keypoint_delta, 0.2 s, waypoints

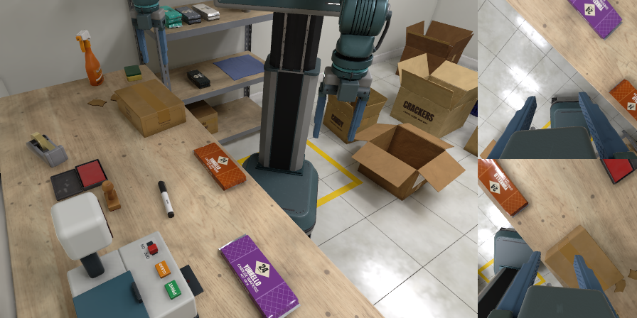R -240 402 913, 0 100 0, -99 0 15, 47. L 202 402 553, 0 100 0, -99 0 15, 60. Camera 692, 1 65 76, 100 -1 0

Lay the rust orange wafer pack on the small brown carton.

R523500489475500509523499490 L459500517538500487464500510
